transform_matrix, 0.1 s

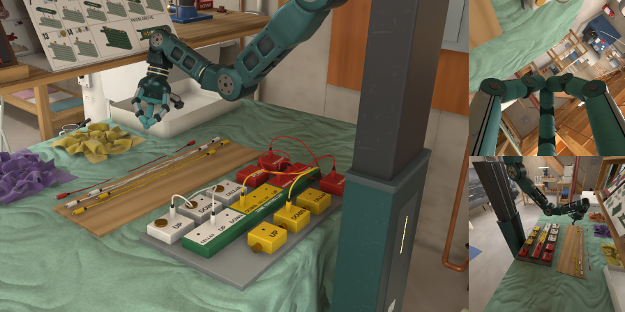R 492 130 1038, -46 74 -50, -49 26 83, 2, tips 0 -12 149, 7 4 148, -8 4 148. Base. Camera -466 1075 1549, 53 -74 -42, -81 -59 2
matrix: -0.741 -0.488 -0.461 0.492 -0.626 0.257 0.736 0.130 -0.241 0.834 -0.496 1.038; gripper: 0.002; thumb: 0.000 -0.012 0.149; index: 0.007 0.004 0.148; middle: -0.008 0.004 0.148
base: 0.000 0.000 0.000

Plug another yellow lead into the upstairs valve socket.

matrix: -0.877 -0.400 -0.267 0.499 -0.410 0.333 0.849 0.139 -0.251 0.854 -0.455 1.044; gripper: 0.005; thumb: 0.000 -0.011 0.149; index: 0.006 0.003 0.148; middle: -0.007 0.003 0.148
